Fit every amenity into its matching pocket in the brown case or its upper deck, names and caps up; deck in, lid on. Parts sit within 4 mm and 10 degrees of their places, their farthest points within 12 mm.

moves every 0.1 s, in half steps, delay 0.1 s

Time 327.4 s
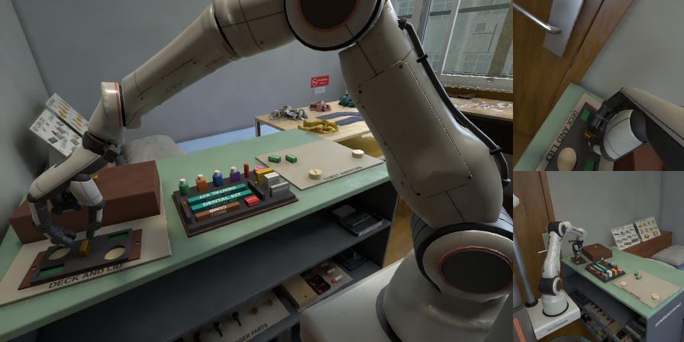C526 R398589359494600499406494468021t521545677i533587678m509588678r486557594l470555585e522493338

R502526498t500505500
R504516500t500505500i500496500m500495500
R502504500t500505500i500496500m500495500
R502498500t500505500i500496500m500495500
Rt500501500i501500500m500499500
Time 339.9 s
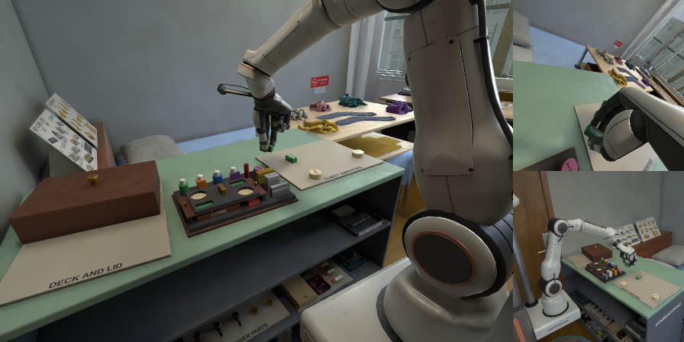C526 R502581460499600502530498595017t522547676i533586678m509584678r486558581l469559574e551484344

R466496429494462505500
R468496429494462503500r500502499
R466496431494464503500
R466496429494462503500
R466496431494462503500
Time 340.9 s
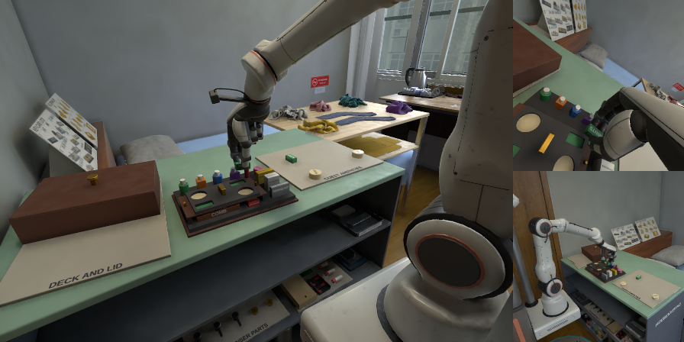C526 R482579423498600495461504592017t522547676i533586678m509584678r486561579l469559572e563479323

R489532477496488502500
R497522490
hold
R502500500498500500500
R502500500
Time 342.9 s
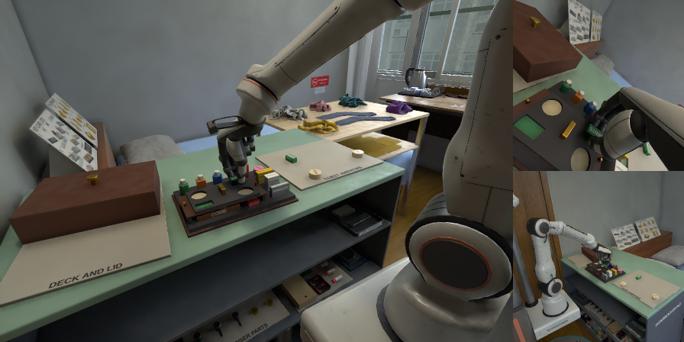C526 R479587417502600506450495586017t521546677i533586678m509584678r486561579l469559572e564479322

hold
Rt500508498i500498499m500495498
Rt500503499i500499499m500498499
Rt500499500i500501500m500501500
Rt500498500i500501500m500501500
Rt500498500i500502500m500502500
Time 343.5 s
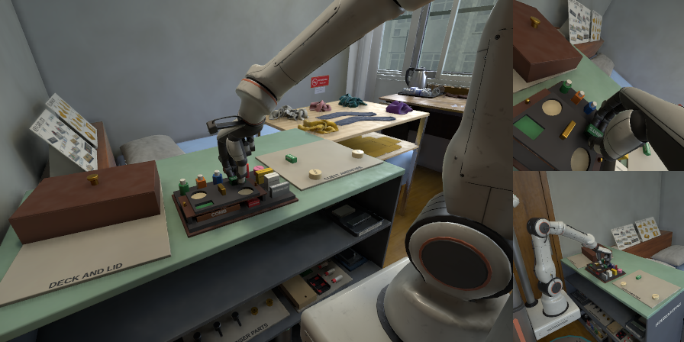C526 R479587417502600506450496586019t521545677i533587677m509585678r486561579l469559572e564479322

Rt500497500i500503500m500502500
Rt500494500i500505500m500507499r500499502l500499502
Rt500493500i500505500
Ri500503500m500504500r500497509l501497507
Ri500500501r500498506l501498504
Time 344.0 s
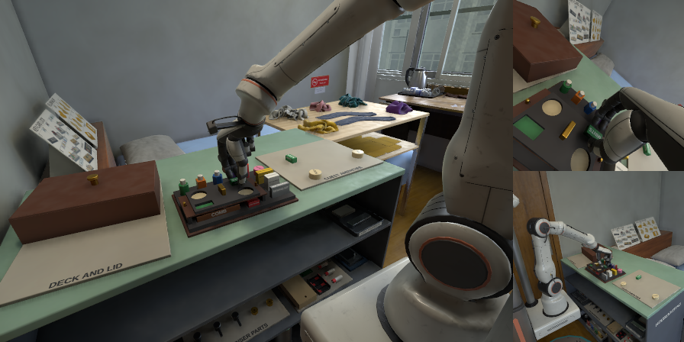C526 R479587417502600506450496586028t521542676i533592677m509591677r486560581l468559574e564479322

Rt500496501l501498508
Rr500498505l501499506
Rl501499506
Rt501498501
Rr500500503
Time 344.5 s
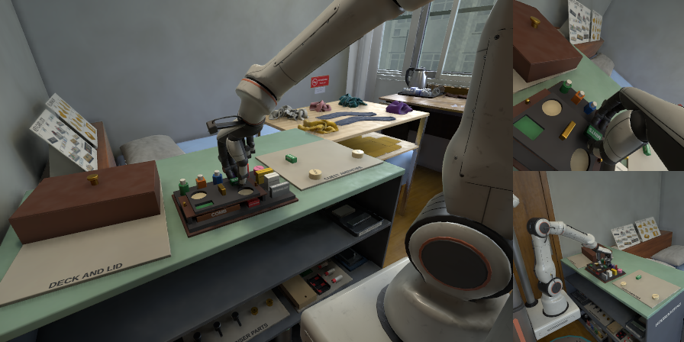C526 R479587417502600506450496586031t521540677i533592678m509592678r486556591l470555584e564479322

Rr500501502
hold
Rr500501501
hold
R504498500
R513482505502502500500t501498500
R526464513502506502500
R551466528500510502500t500501500
R577482542498516500500t499500500i500503500m500503500
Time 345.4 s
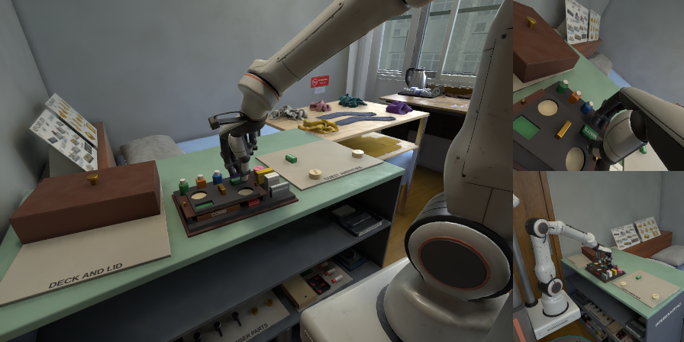C526 R482584419502600507451495587032t522538677i533592678m509592678r486557594l470555585e566479320

R590494550498520500500t499494500i500509500m500508500
R592498552500520500500t499493500i500509500m500509500
R592500552500520500500
R594502552500520500500
R594502550500520500500
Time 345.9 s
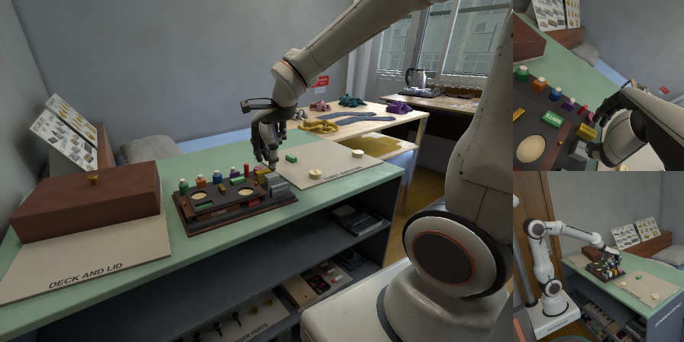C526 R504582431501600505467496594047t521533677i533601678m509601678r486557594l470555585e568479317

R592502550502520500500
R592500552502520498500
R592500552500520498500
R594502552500520498500
R594502552502520500500
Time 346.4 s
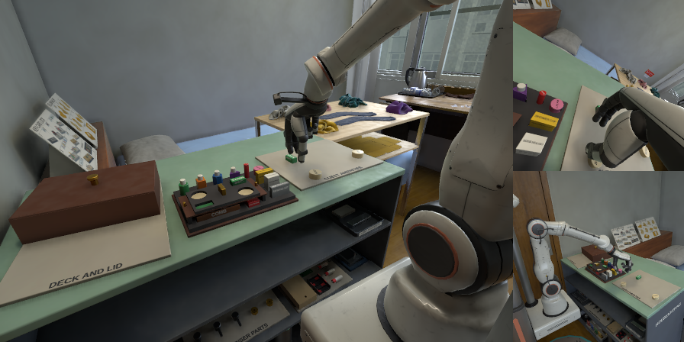C526 R529582445501600504484497599048t521532677i533601678m509601678r486557594l470555585e566479320

R594500552502522500500
R594500552502522498500
R592502552502520498500
R592502552502520498500
R594500552502520500500
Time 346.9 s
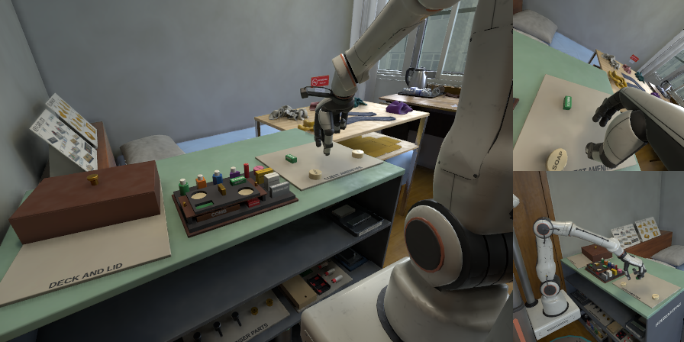C526 R554583459501600503503497600048t521532677i533601678m509601678r486557594l470555585e566479329

R594500550502520500500
R594502552502520498500
R590504552502520498500
R582510545502518498500
R573520538502516498500
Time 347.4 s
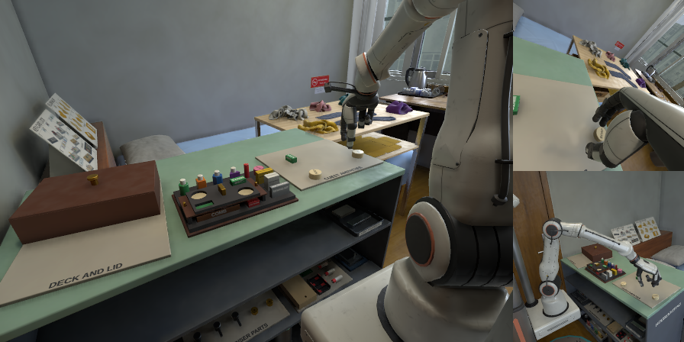C526 R576584472500600503520497598048t521532677i533601678m509601678r486557594l470555585e569482343

R549532527502512498500
R526540513
R509526505502502498500
R502508500
hold
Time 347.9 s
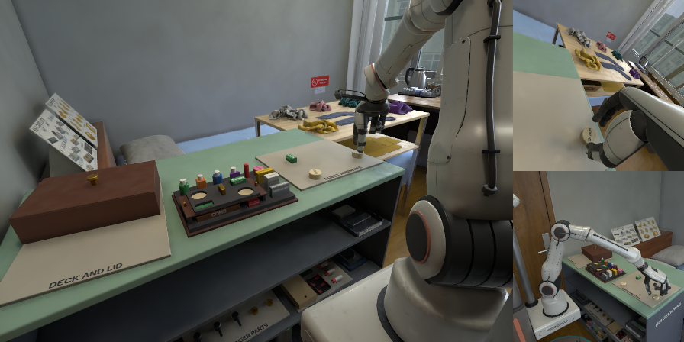C526 R590592479501600503530497595048t521532677i533601678m509602678r486557594l470555585e571485352

hold
hold
hold
R498500498
hold
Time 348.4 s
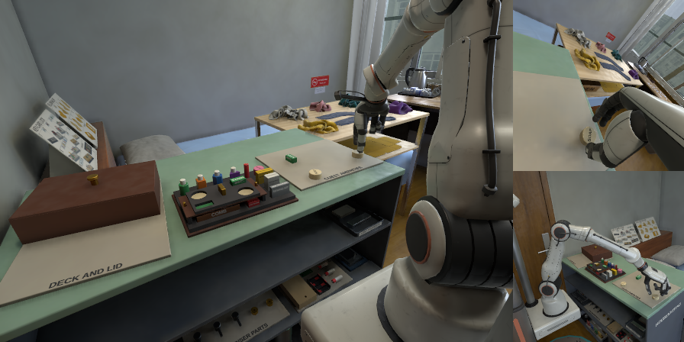C526 R590591479501600503530497595048t521532677i533601678m509602678r486557594l470555585e571485352

hold
hold
R498510498
R496522496500500502500t501506500i500496500m500497500
R496528496t501508500i500494500m500495500
R500522498i500493500m500495500
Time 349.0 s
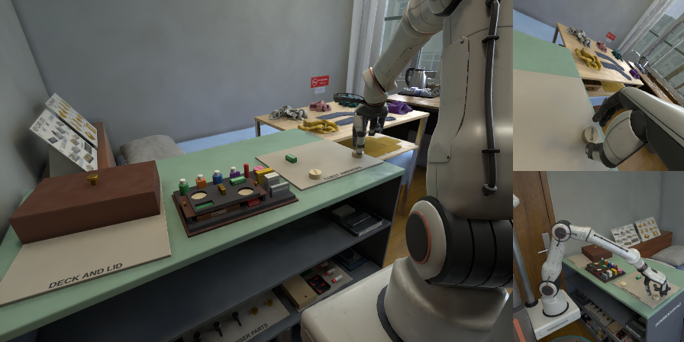C526 R589594479501600503530497595046t521533677i533601678m509601678r486557594l470555585e571485353

R500512498t500506500i500493500m500495500
R500504498t500501500i500498500m500495500
R500502498t500502499i500497499m500499500
Rt500507498i500496499m500498499r500500499l500500499
Rt501512497i499494498m500497498r500500496l501500496
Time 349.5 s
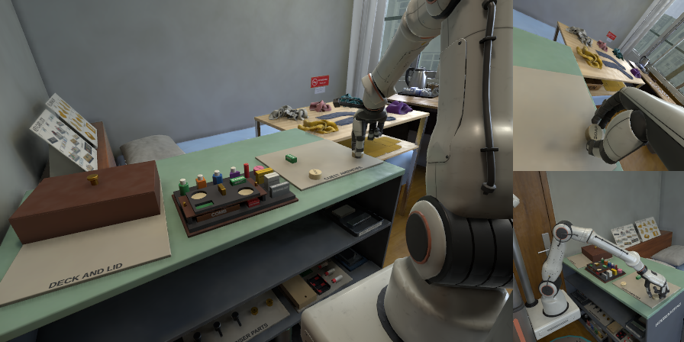C526 R589597479500600503530497595035t521538677i534595679m509595678r486557594l470555585e572486354

Rt501513497i499493498m500495498
Rr500500496l501501496
Rr499500496l501501496
Rr499500496
Rr500501496l500501497
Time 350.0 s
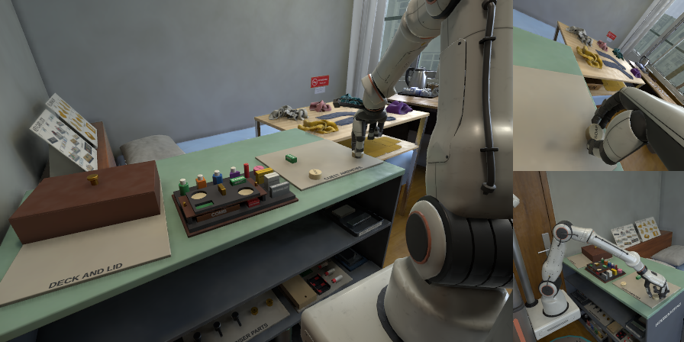C526 R589597479500600503530497595033t521540677i534594678m509595678r486557588l470556580e572486354

R500496498r500501496l500501497
R500474498
R495446494r500501496l500501497
R476430483500502500500
R454434465500504500500
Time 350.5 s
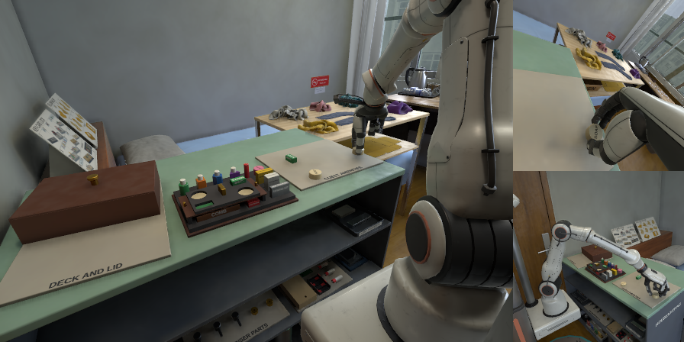C526 R589592479500600503530497595033t521540677i534594678m509595678r486558583l470558575e571485351

R434452451498506500500r499502498l500501498
R423470442498506502500
R417486439498506502500
R417494439498506502500r500502499
R415498439496506502500
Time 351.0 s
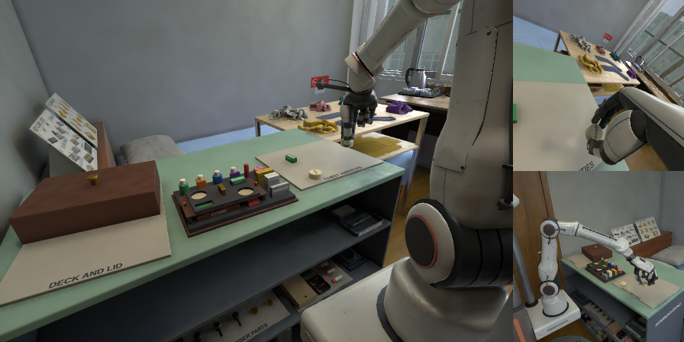C526 R572581466500600504535497594033t521540677i534594678m509595678r486560580l469559572e566480335

R414498437496506502500
R417498439496506502500
R417498439496506502500
R415498439496506504500
R414500437496506504500
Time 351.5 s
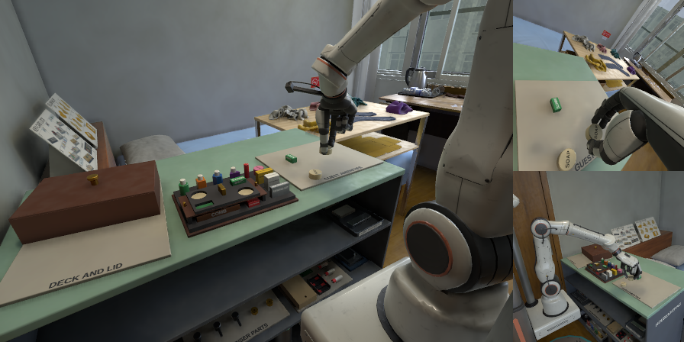C526 R549581450499600503541498591033t521540677i534594678m509595678r486561579l469559572e566479323

R415500439496506502500
R415500439496506502500
R417498439496506504500
R416498437496506504500
R415498439496506502500
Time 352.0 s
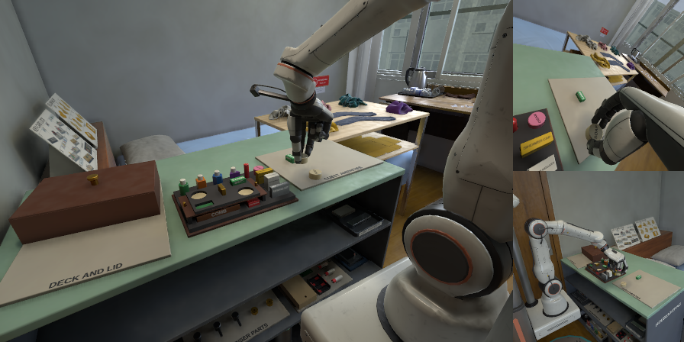C526 R526580434497600503547499588033t521540677i534594678m509595678r486561579l469559572e567479318

R415498441496506502500
R415500439494504505500
R417500439494504505500
R419500439496506504500
R421500442496506504500
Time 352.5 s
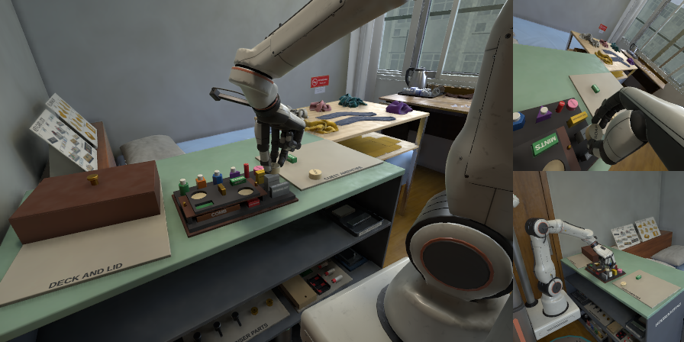C526 R503580417495600501552501586033t521540677i534594678m509595678r486561579l469559572e565479321

R430504450496504502500t502512497
R439510459496504502500
R461522472
R480530484
R493520493
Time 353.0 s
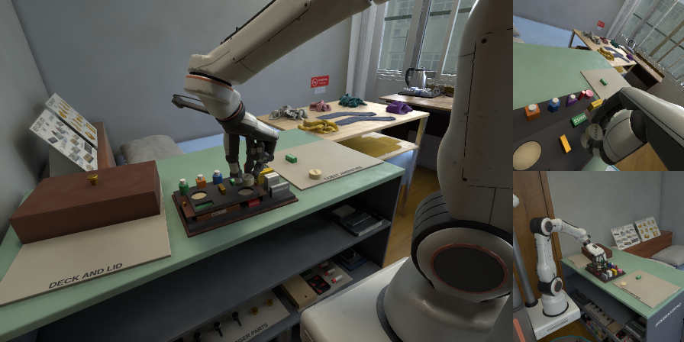C526 R486582405494600501556503583033t522540676i534594678m509595678r486561579l469559572e558479325

R500506498
hold
hold
hold
hold
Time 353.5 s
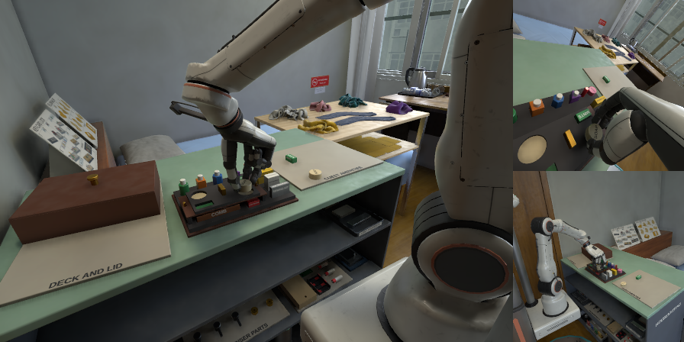C526 R484585404493600500555504583033t522540676i534594678m509595678r486561579l469559572e557480325

R504500502
hold
hold
hold
R504502498
R504504496
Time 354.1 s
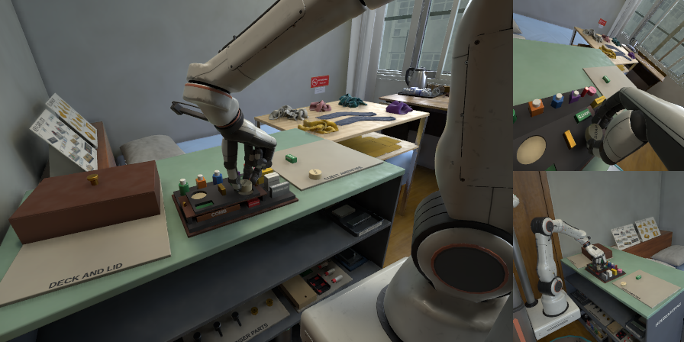C526 R485585404493600500555504583033t522540676i534594678m509595678r486561579l469559572e557480325

R504504498500500502500
R504504500
R506504501
R506502501
R504500500502500496500
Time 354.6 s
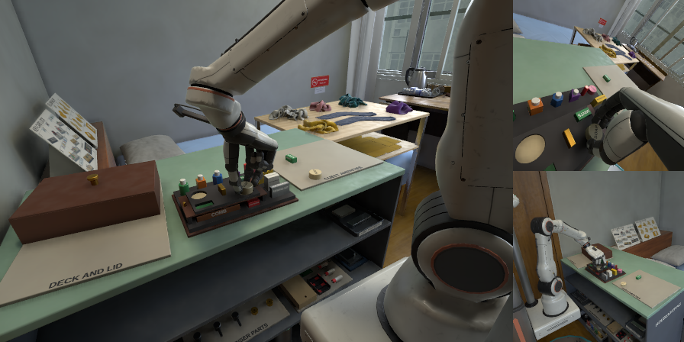C526 R485587404492600500555504583033t522540676i534594678m509595678r486561579l469559572e557479325

R500500498503500490500
R496504498503500488500
R494506499503500490500
R498504498
hold
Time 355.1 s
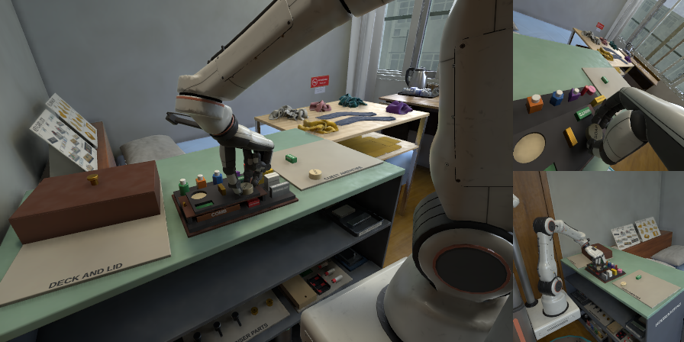C526 R485588404500600502555498583033t522540676i534594678m509595678r486561579l469559572e553480327

R504500500500500500500
R502500500
Rt501509498i499494499m500496499
Rt500503500i500498500m500499500
Rt500499500i500501500m500501500
Rt500498500i500501500m500501500
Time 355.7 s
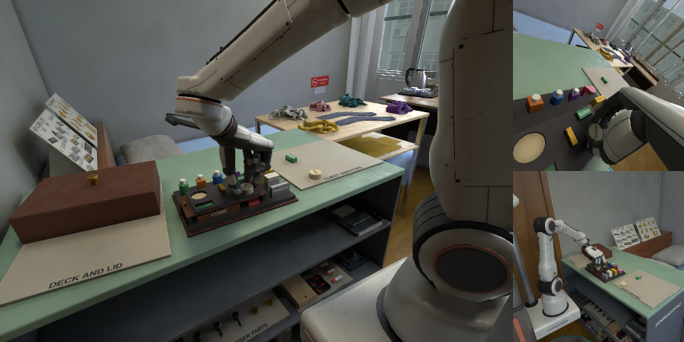C526 R485588404500600502555498583034t522540676i534595678m509595678r486561579l469559572e552480327

Rt500498500i500502500m500502500
Rt500497500i500502500m500502500
Rt500493500i500506500m500506500r500499502l500499502
Rt500491500
Rt499491500m500503500r500497509l501497507
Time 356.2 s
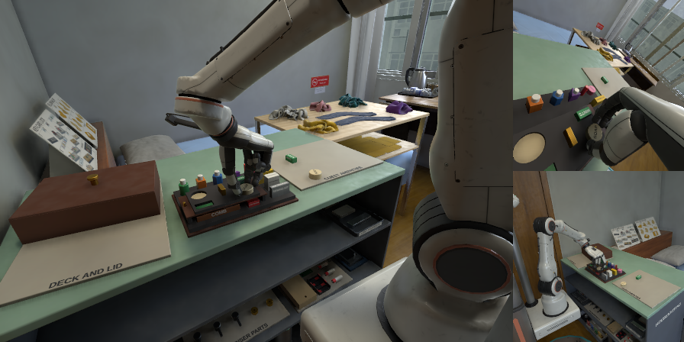C526 R485588404500600502555498583040t522537676i534598679m509599678r486561580l469559572e552480327

Rr500498506l501498505
Rr500496506l501498508
Rr500498505
Rl501500505
Rr500500503
